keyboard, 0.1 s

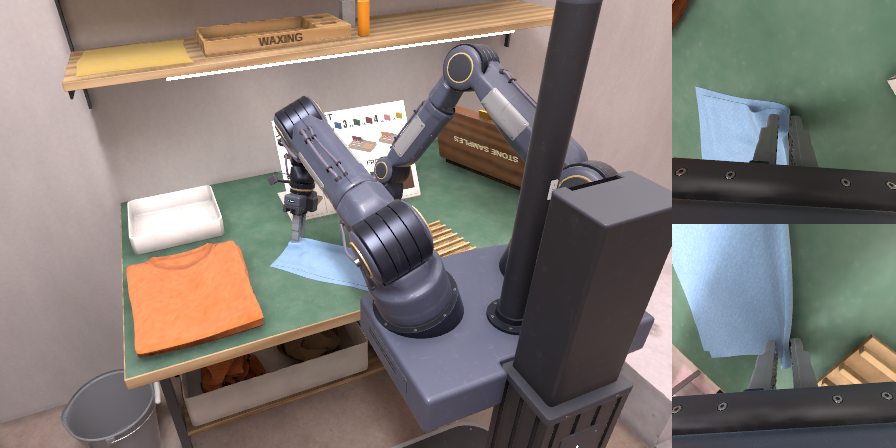R 88 776 1035, -14 94 -32, 37 34 86, 14. L -135 773 1133, -14 94 -30, 38 34 86, 11. Base. Camera 1614, -2 55 84, 100 4 0

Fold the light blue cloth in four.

L> z3
